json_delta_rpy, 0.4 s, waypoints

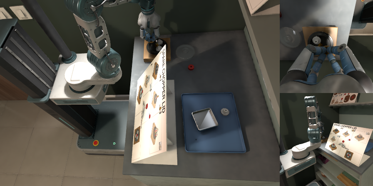R 421 218 119, 1 0 -100, -71 71 0, 10, tips 0 -13 158, 15 0 157, 0 16 157, -14 0 157. Base. Camera 495 -516 828, -14 48 -86, 99 5 -13

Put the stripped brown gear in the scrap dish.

{"arm": {"position": {"x": 48.4, "y": -43.2, "z": 43.5}, "rotation": {"roll": -0.9, "pitch": -0.6, "yaw": -6.9}, "grip": 0.00, "thumb": {"thumb_x": 0.0, "thumb_y": 9.9, "thumb_z": -5.0}, "index": {"index_x": -15.0, "index_y": 0.0, "index_z": -8.0}, "middle": {"middle_x": 0.0, "middle_y": -16.1, "middle_z": -8.1}, "ring": {"ring_x": 14.0, "ring_y": 0.0, "ring_z": -8.0}}, "base": {"forward": 0.1, "left": 0.0, "turn_left": 0.0}}
